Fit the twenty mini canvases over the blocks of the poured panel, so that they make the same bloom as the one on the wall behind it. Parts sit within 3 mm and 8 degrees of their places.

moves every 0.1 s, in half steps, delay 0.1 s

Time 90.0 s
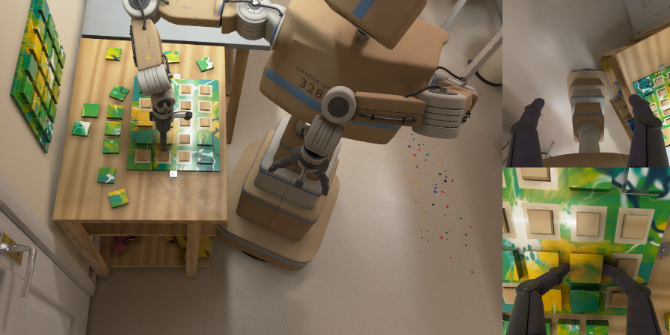C563 R475830434500600500504500400048t500467646i500532647e461732478 L567763370500600500408500538126t500575646i500426647e623684376

hold
Rt500498500
hold
R503490501t500497500
R503476501
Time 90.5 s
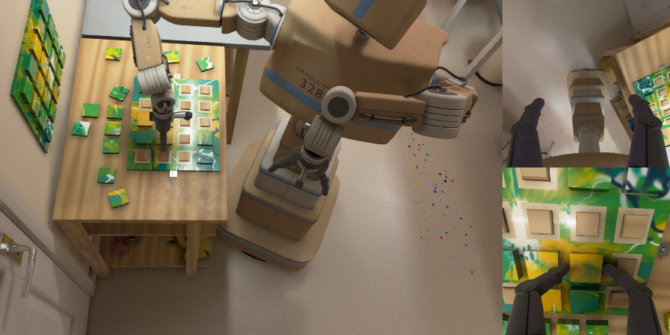C563 R475830434500600500504500400051t500467646i500534647e461732478 L567763370500600500408500538126t500575646i500426647e623684376

R498464492500498500500
R490460478500496500500t500499500
R476468454500492500500t500501500
R459484424500486500500
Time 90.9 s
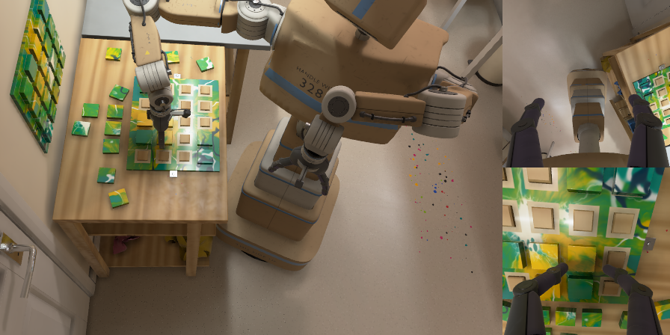C563 R473823431500600500507500400053t500464646i500534647e461731478 L567763370500600500408500538126t500575646i500426647e623684376

R448494403501482502500
R442496393501480502500
R438496386500480500500e520496381
R438496386498480501500
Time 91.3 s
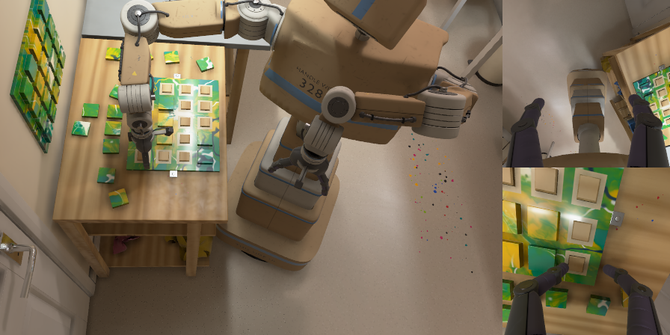C563 R461822410501600501520501402052t500465646i500534647e462731460 L567763370500600500408500538126t500575646i500426647e623684376

R444496396499480503500
R455498415499484503500
R461500430499488503500e572514384
R465504442499490503500e589530390
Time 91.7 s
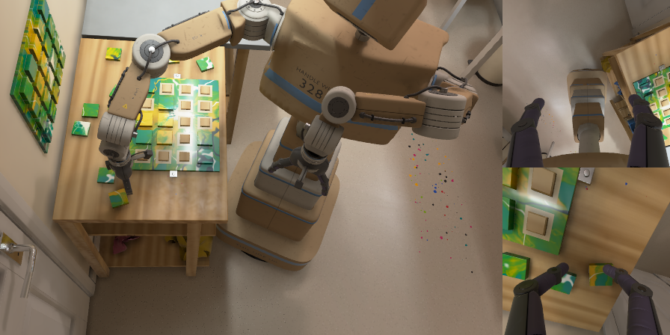C563 R449823387502600501533501405052t500465646i500534647e475732429 L567763370500600500408500538126t500575646i500426647e623683376

R471506452496492505500
R485510469498492504500 L504498502
R498512492499496503500
R504510502
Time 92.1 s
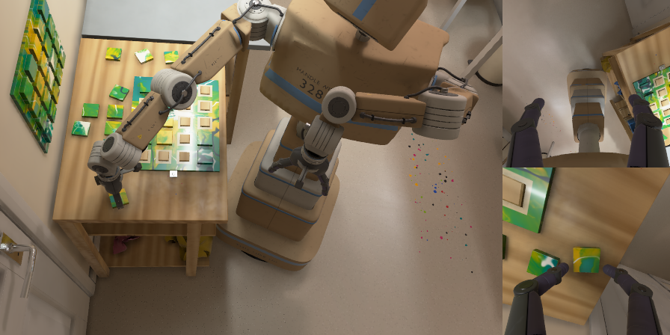C563 R444825380501600501538500407052t500465646i500534647e486739418 L567763370500600500408500538126t500575646i500426647e623683376

hold
hold
hold
hold
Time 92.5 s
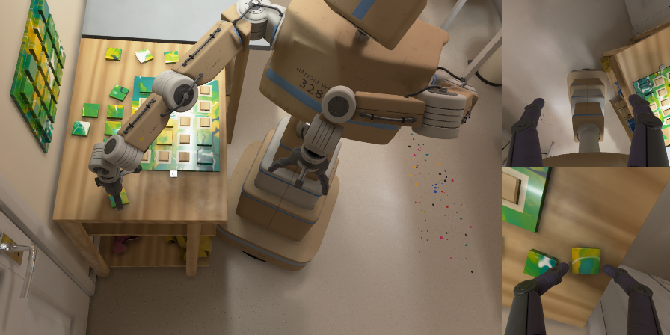C563 R444827380500600500537500407052t500465646i500534647e487741417 L567763370500600500408500538126t500575646i500426647e623683376

hold
hold
R508494509
hold
hold
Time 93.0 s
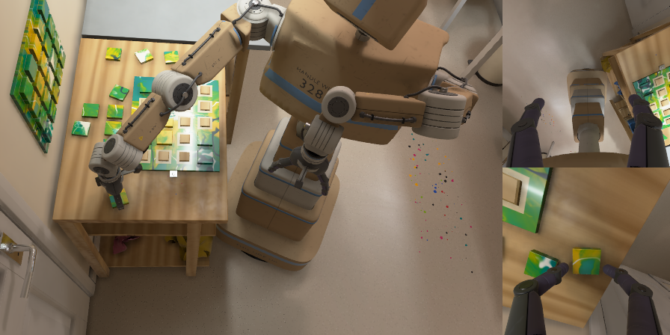C563 R444827380500600500537500407052t500465646i500534647e486740418 L567763370500600500408500538126t500575646i500426647e623683376

hold
R506506506t500498500i500503500
R507518508
R506520506
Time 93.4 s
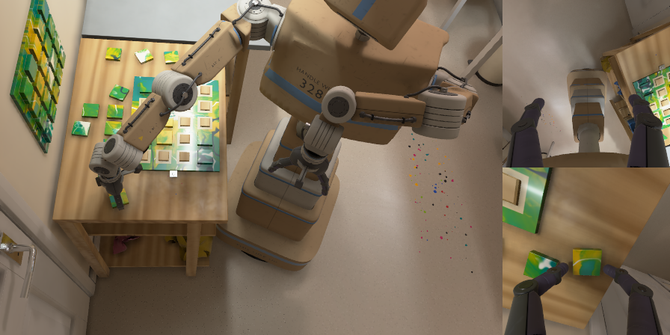C563 R444829381500600500537500407055t500464646i500536647e487742418 L567763370500600500408500538126t500575646i500426647e623683376

R506516503
R506508503
R506504503
hold
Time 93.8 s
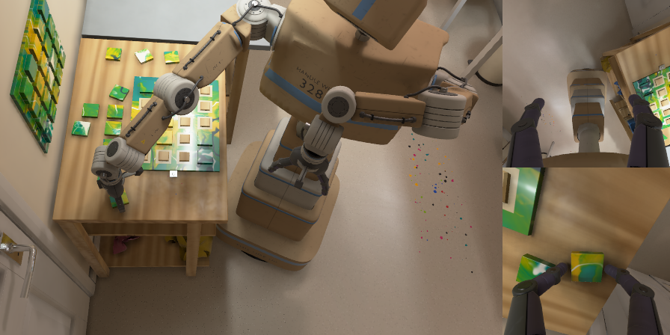C563 R445832380500600500537500407057t500463646i500536647e488745418 L567763370500600500408500538126t500575646i500426647e623683376

hold
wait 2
Rt500506500i500494500
Rt500512500i500488500
Rt500512500i500488500
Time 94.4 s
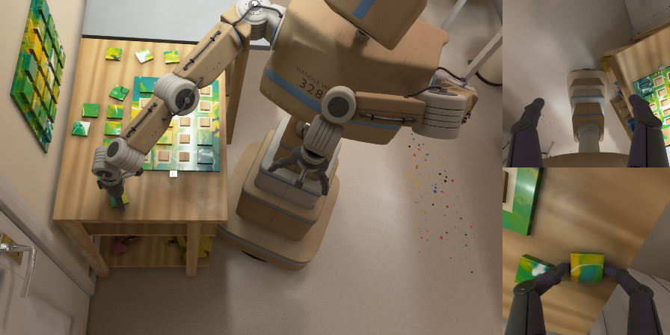C563 R445832380500600500537500407047t500468646i500532647e488745418 L567763370500600500408500538126t500575646i500426647e623683376

Rt500501500i500496499
Rt500505498i500489497
Rt500509497i500482495
Rt500511497i500484496
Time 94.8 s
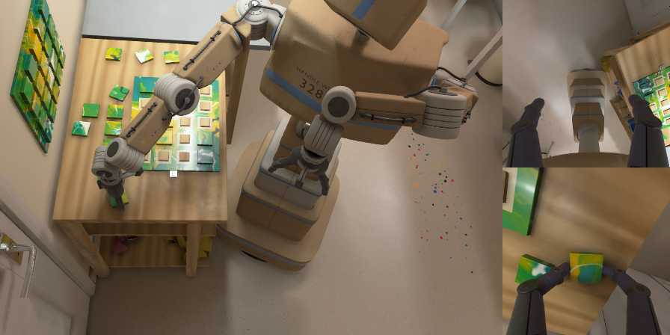C563 R444832380500600500537500407045t500469646i500530647e488745418 L567763370500600500408500538126t500575646i500426647e623683376

Rt500513497i500483495
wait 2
R506478506
R507464508498498501500
R516458521500488500500e465450520
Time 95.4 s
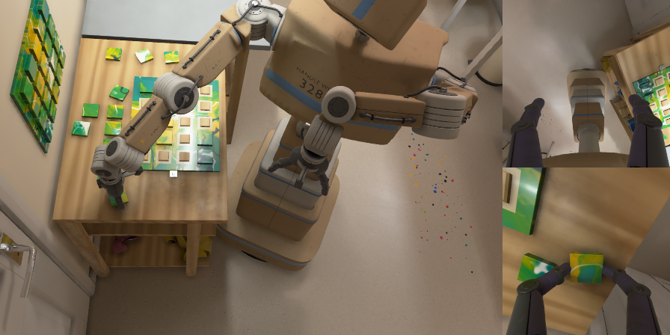C563 R444830380500600500538500407045t500469646i500530646e487744418 L567763370500600500408500538126t500575646i500426647e623683376

R531458538502474499500e433436556
R546466552502456499500e420448586
R556476563500444500500e429474598
R562484573500436500500e446490595
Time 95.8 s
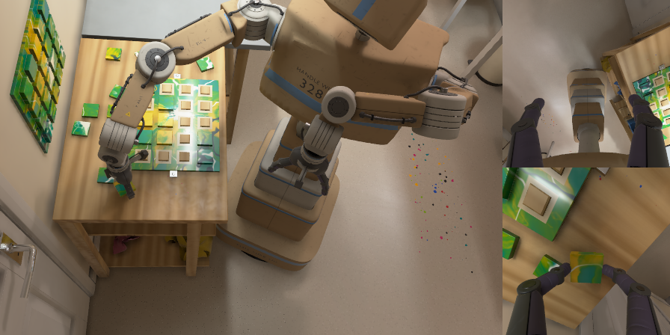C563 R451823388500600500559500419045t500469646i500530646e474732430 L567763371500600500408500538126t500575646i500426647e623683376

R574490587502420499500e458490593
R585496597502410499500
R587500600502408499500
R576502590503420498500
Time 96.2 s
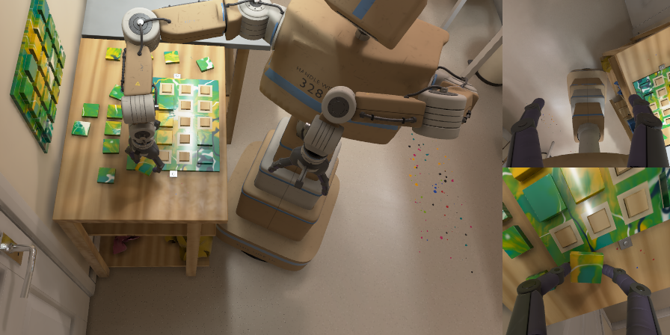C563 R468822409498600499597501474045t500469646i500530646e463729457 L567763370500600500408500538126t500575646i500426647e623683376

R555508565502442496500
R534512540502466496500
R518514520503484498500
R508512507
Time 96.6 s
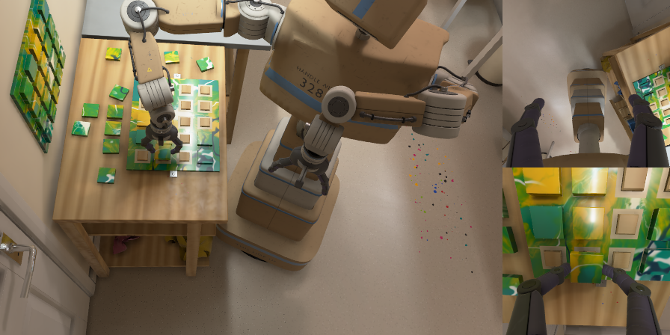C563 R475824418499600499600501503045t500469646i500530646e462729463 L567763370500600500408500538126t500575646i500426647e623683376

hold
hold
hold
hold
hold
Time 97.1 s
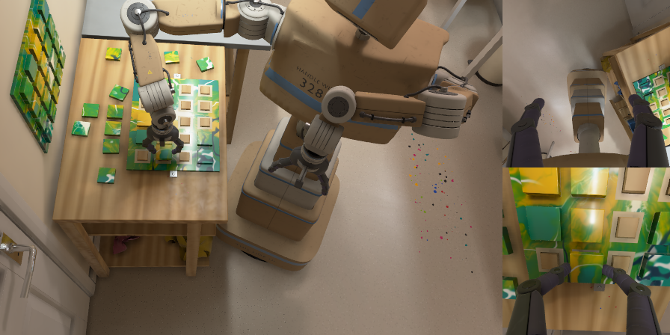C563 R476825418500600500600500504045t500469646i500530646e462730463 L567763370500600500408500538126t500575646i500426647e623683376

R502498499
R501498497
hold
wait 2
R502506499
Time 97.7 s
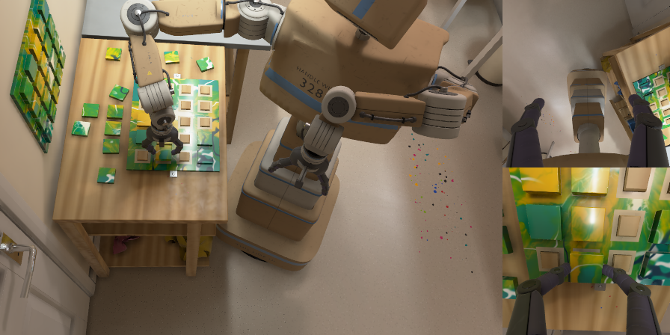C563 R476825418500600500600500504045t500469646i500530646e462730462 L567763370500600500408500538126t500575646i500426647e623683376

R502514499
R501516502
R503512501
R503508501
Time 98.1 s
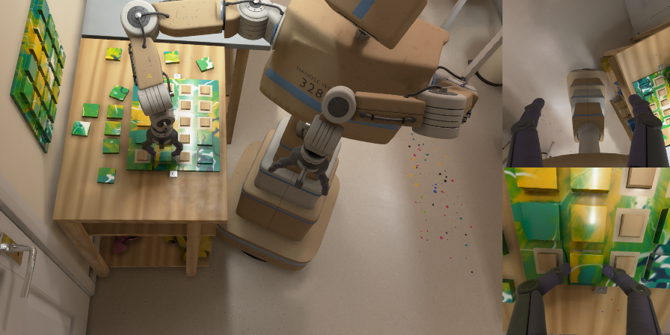C563 R475829418500600500600500504045t500469646i500530646e462732461 L567763370500600500408500538126t500575646i500426647e623683376

R503504501
R503500501
hold
hold
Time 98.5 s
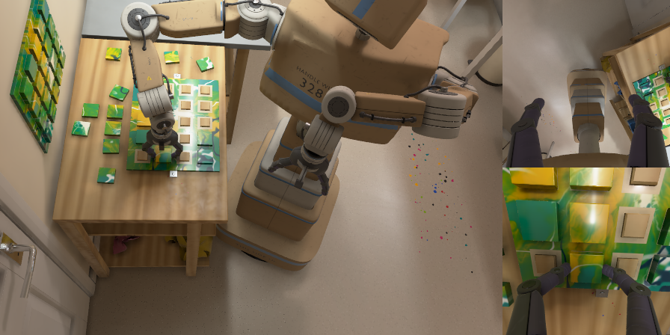C563 R475830418500600500600500504045t500469646i500530646e462732461 L567763370500600500408500538126t500575646i500426647e623683376

Rt500509498i500487498
Rt500503499i500496499
Rt500499500i500501500
Rt500497500i500503500
Rt500495500i500504500
Rt500495500i500505500
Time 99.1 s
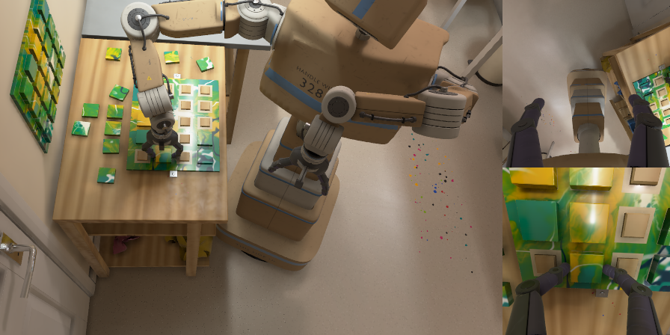C563 R475830418500600500600500504050t500467646i500533647e462732461 L567763370500600500408500538126t500575646i500426647e623683376

Rt500497500i500503500
hold
R503494501
R503482501
R499468503
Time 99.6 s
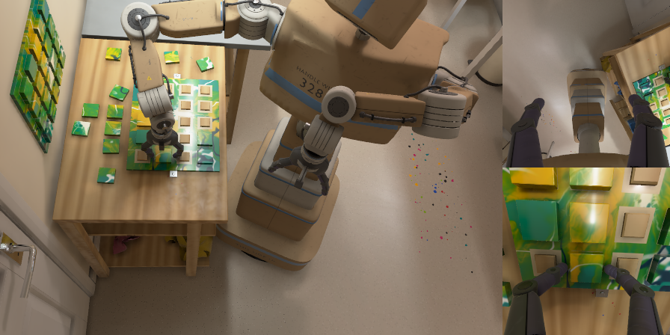C563 R475830417500600500600500504057t500463646i500536647e462732461 L567763370500600500408500538126t500575646i500426647e623683376

R488462511
R468462520
R438476537500502500500
R410490553
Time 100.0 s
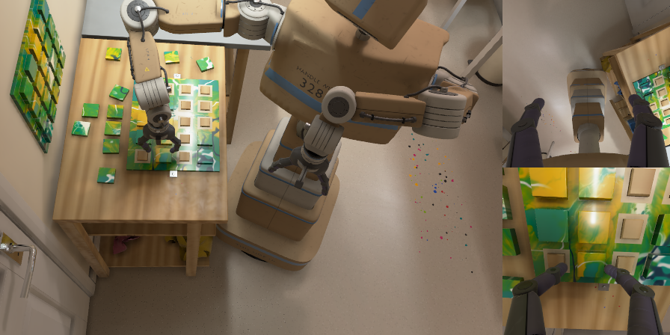C563 R470823420500600500600500504057t500463646i500536647e461729469 L567763370500600500408500538126t500575646i500426647e623683376

R395496562500502500500
R390496562
R392496561501502502500
R403498557
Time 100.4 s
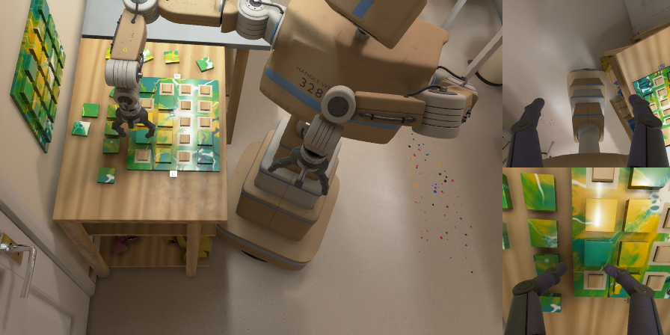C563 R450822431501600500600499503057t500463646i500536647e461729478 L567763371500600500408500538126t500575646i500426647e623683376

R428506543499502503500
R457512526
R482516513
R496516505
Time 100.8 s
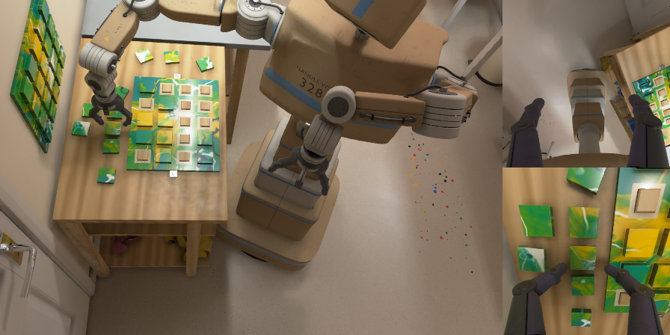C563 R433824440501600499600499501057t500463646i500536647e462730480 L567763370500600500408500538126t500575646i500426647e623683375

hold
hold
hold
R504508500
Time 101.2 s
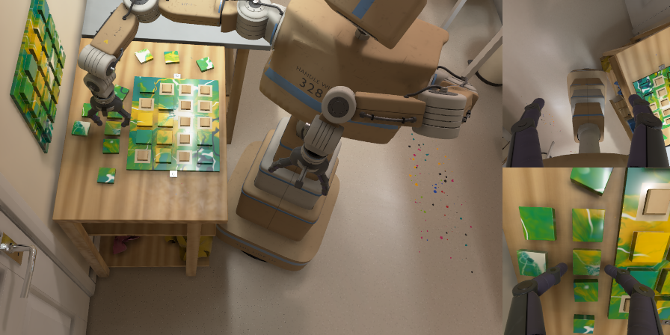C563 R433827441500600499600500501057t500463646i500536647e462731479 L567763370500600500408500538126t500575646i500426647e623683375

R504518500
R503520501
R503516501
R504510502
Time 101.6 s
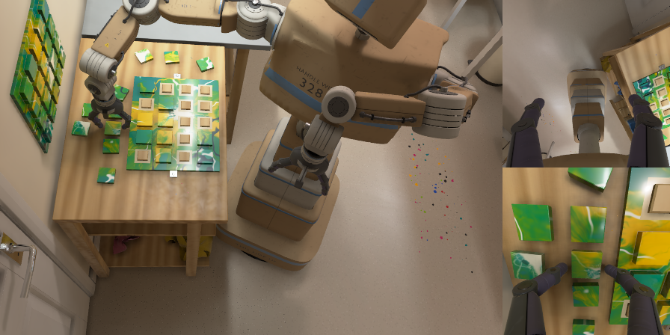C563 R433830441500600499600500501057t500463646i500536647e462732478 L567763370500600500408500538126t500575646i500426647e623683375

R504506502
R503502501
hold
hold
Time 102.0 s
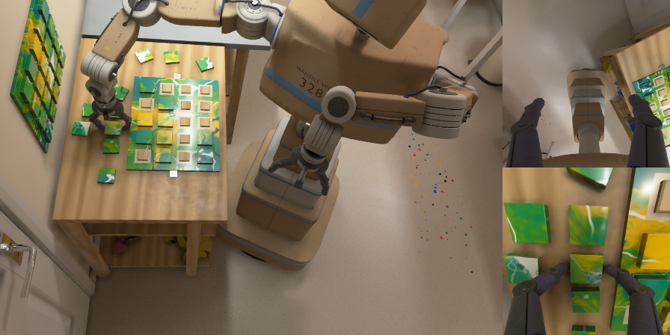C563 R433832441500600499600500501057t500463646i500536647e461733477 L567763370500600500408500538126t500575646i500426647e623683375

hold
Rt500512500i500488500
hold
Rt500508500i500492500
Rt500502499i500494498
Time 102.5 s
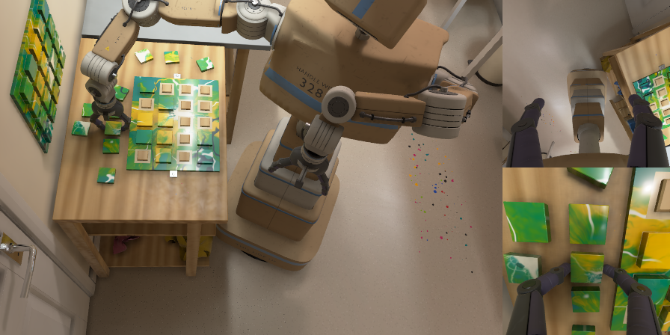C563 R433832441500600499600500501046t500469647i500532647e461733477 L567763370500600500408500538126t500575646i500426647e623683376

Rt500506497i500487496
Rt500510497i500483495
Ri500485496
Rt500513497i500484496
hold
Rt500512497
hold
R504486502
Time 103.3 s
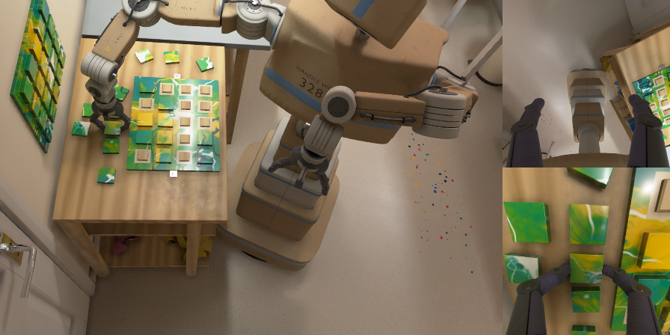C563 R433832441500600499600500501045t500469646i500530646e461733477 L567763370500600500408500538126t500575646i500426647e623683375

R504470502
R513460499500494500500
R529456498500482500500
R555462496502460499500
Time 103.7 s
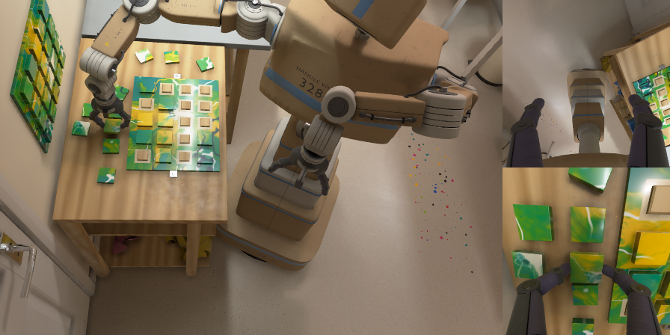C563 R434827441500600499600500504045t500469646i500530646e462730481 L567763370500600500408500538126t500575646i500426647e623683375

R587472492502434499500
R609484489500416500500
R620494489500408500500
R627498488502402499500
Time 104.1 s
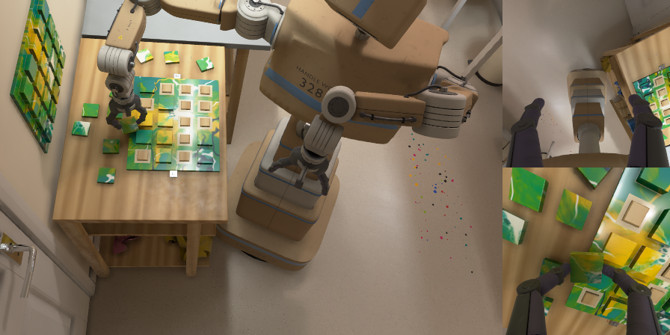C563 R453822439499600499585501553045t500469646i500530646e463729486 L567763370500600500408500538126t500575646i500426647e623683376

R626498486502402499500
R627496488501402497500
R620498489501408497500e494504444
R598502491501426497500e495502438
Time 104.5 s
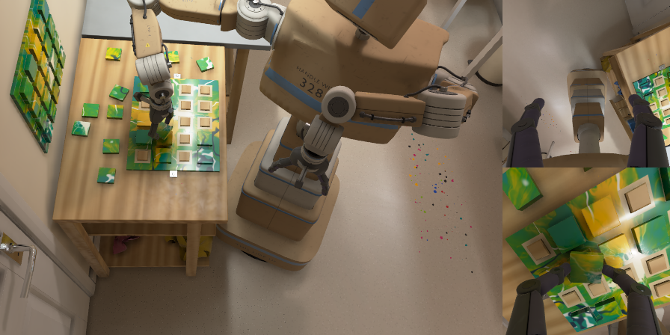C563 R476822436499600500537501593045t500469646i500530646e462730482 L567763370500600500408500538126t500575646i500426647e623683376

R568506494501450497500
R538510499502472499500
R517512502
R507508501499498498500
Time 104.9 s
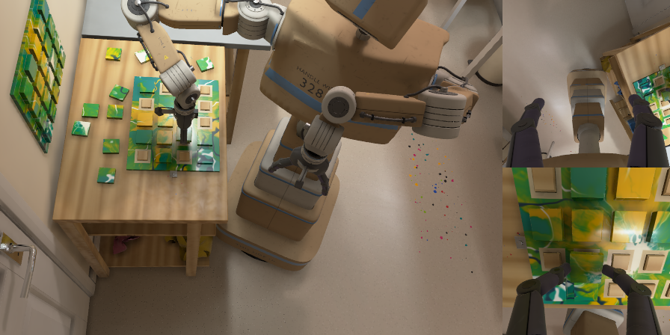C563 R491824435499600500496500600045t500469646i500530646e461731471 L567763370500600500408500538126t500575646i500426647e623683376

hold
hold
hold
R501506502
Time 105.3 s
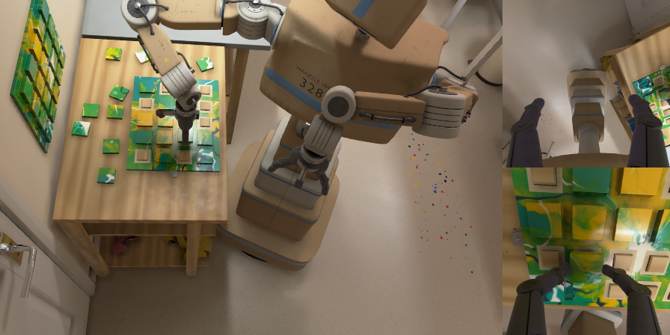C563 R492825435500600500495500600045t500469646i500530646e461732471 L567763370500600500408500538126t500575646i500426647e623683376

R500516500
R501518502
R503514501
R503508501
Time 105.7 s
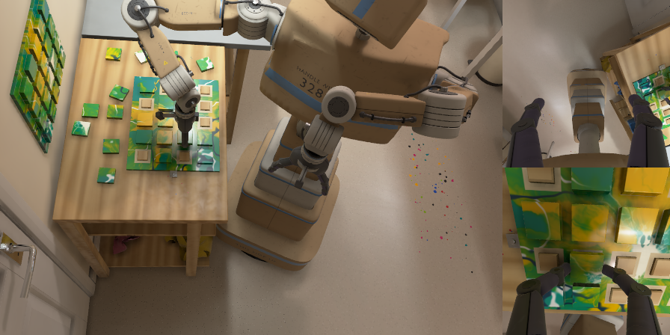C563 R491828435500600500495500600045t500469646i500530646e461733470 L567763370500600500408500538126t500575646i500426647e623683376

R503504501
hold
hold
hold
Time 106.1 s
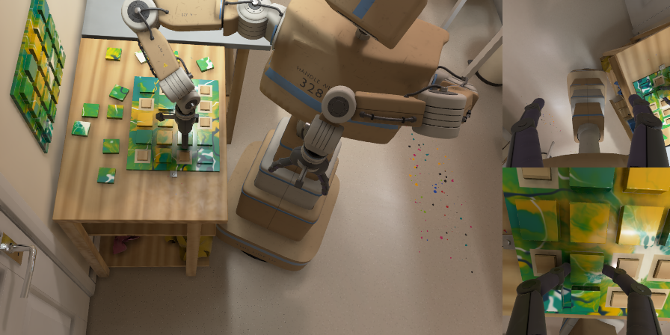C563 R491830435500600500495500600045t500469646i500531646e461734470 L567763370500600500408500538126t500575646i500426647e623683376

Rt500506499i500492499
Rt500499500i500499500
Rt500498500i500502500
Rt500496500i500503500
Rt500496500i500503500
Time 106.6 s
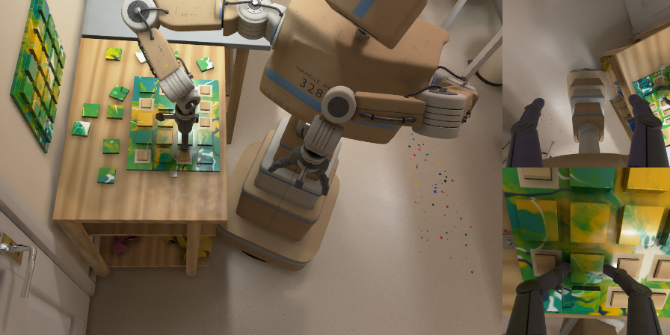C563 R491830435500600500495500600049t500468646i500533647e461734470 L567763370500600500408500538126t500575646i500426647e623683376

hold
Rt500498500
Ri500501500
R502490503
R501476502i500501500
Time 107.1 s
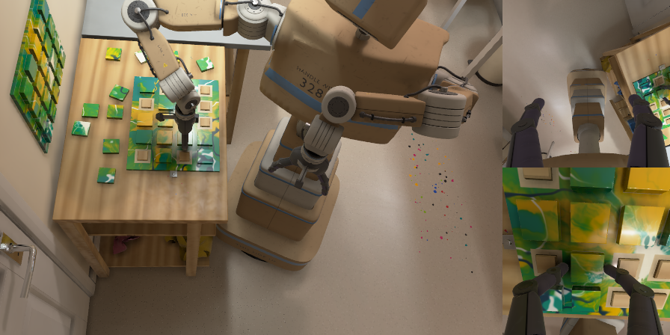C563 R491830435500600500495500600055t500464646i500535646e461734470 L567763370500600500408500538126t500575646i500426647e623683376

R493464499
R479460496
R453466490
R419482486501498502500
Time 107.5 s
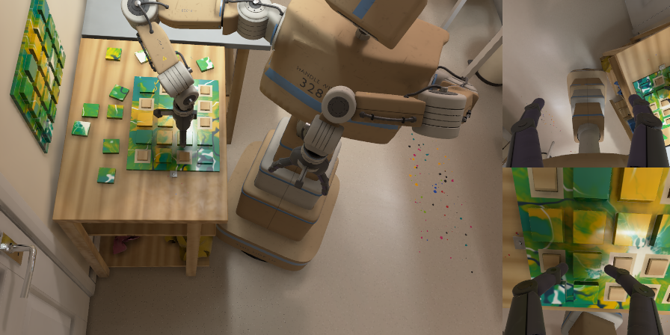C563 R488823434500600500495500600056t500464646i500536646e461731474 L567763370500600500408500538126t500575646i500426647e623683376

R396494483
R384496481
R381496480501498502500
R378496479
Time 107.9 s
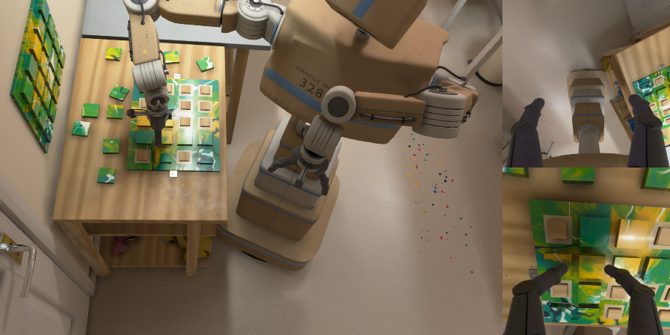C563 R468822430501600500495500600056t500464646i500536646e461730477 L567763370500600500408500538126t500575646i500426647e623683376

R383496479499498503500e498492460
R389496482
R409500485499498503500
R437510490
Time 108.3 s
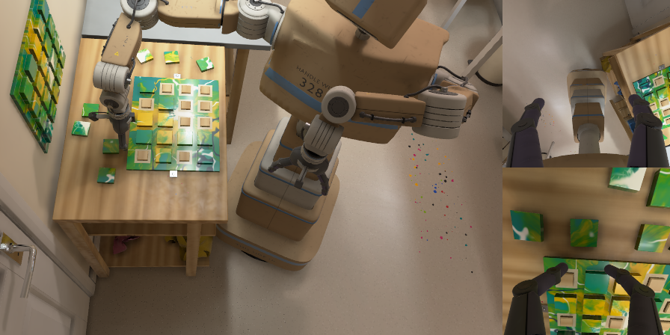C563 R440822426501600500493500600056t500464646i500536646e461729468 L567763370500600500408500538126t500575646i500426647e623683375

R467514494
R490516499
R500512500
hold
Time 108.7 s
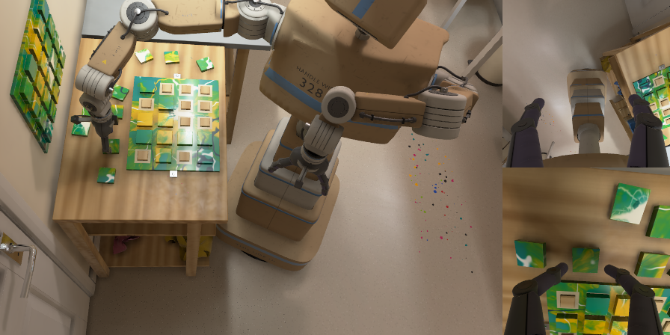C563 R433825424501600500493500600056t500464646i500536646e462730463 L567763370500600500408500538126t500575646i500426647e623683375

hold
hold
R504508502
R504520502
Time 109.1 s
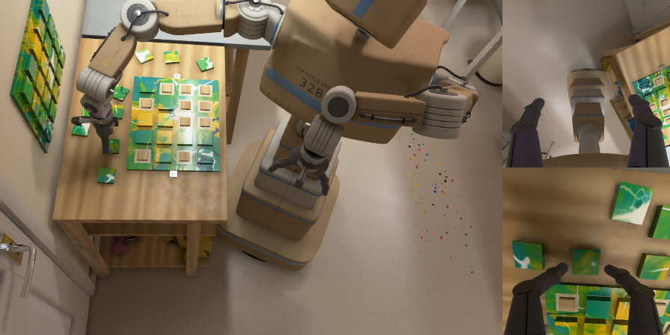C563 R433826424500600500493500600056t500464646i500536646e462731463 L567763370500600500408500538126t500575646i500426647e623683375

R503520501
R503516501
R503510501
R504506502
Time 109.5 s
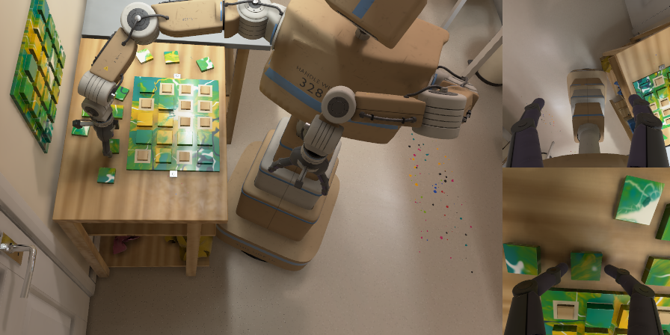C563 R433832424500600500493500600056t500464646i500536646e462734461 L567763370500600500408500538126t500575646i500426647e623683375

hold
hold
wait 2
Rt500506500i500494500
Rt500512500i500488500
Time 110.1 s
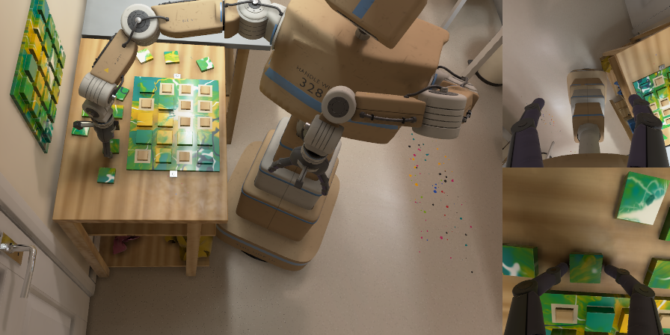C563 R433832424500600500493500600056t500464646i500536646e462734461 L567763370500600500408500538126t500575646i500426647e623683375

Rt500511500i500488500
Rt500501499i500496499
Rt500505498i500489497
Rt500510497i500483495
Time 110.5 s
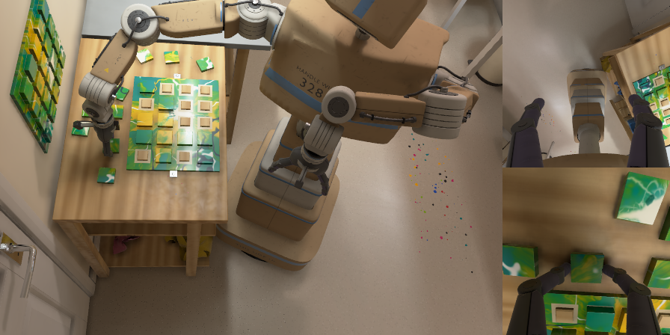C563 R433832424500600500493500600046t500468646i500531647e462734461 L567763370500600500408500538126t500575646i500426647e623683375

Ri500485496
Rt500513497i500484496
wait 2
R503480501
R505464504
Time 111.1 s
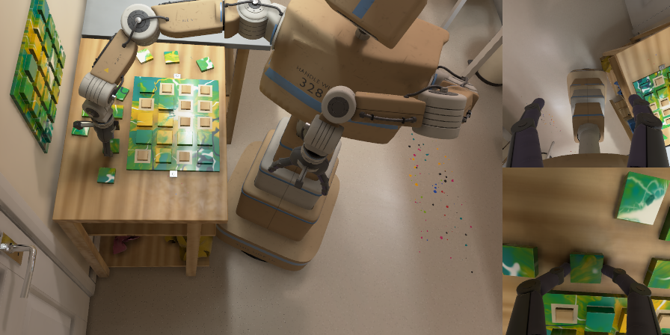C563 R433832425500600500493500600045t500469646i500530646e462733462 L567763370500600500408500538126t500575646i500426647e623683375

R513456515
R524456530500502500500
R541466557
R557480580
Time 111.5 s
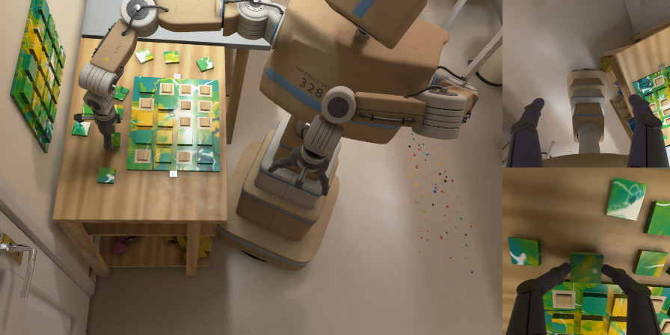C563 R435824427500600500493500600045t500469646i500530646e461730469 L567763370500600500408500538126t500575646i500426647e623683375

R566490596
R568496600500502500500
R573498606
R571498602e544504602
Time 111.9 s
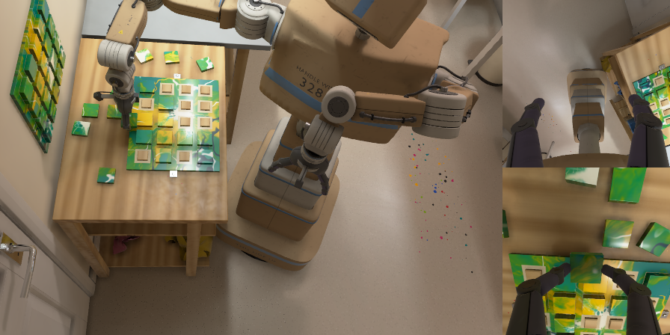C563 R450822449499600500494500600045t500469646i500530646e466729498 L567763371500600500408500538126t500575646i500426647e623683375

R571498602501502497500e549504599
R570498600e558500594
R568498595e559488584
R561498587e561482571
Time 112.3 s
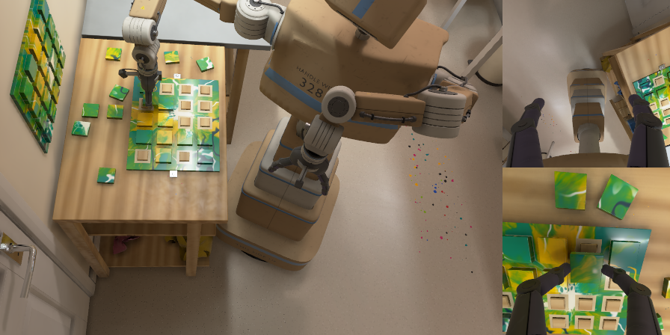C563 R465822471499600500495500600045t500469646i500530646e479728519 L567763370500600500408500538126t500575646i500426647e623683376

R545502564e549486550
R530508541e530492529
R515512522
R506510506500502500500
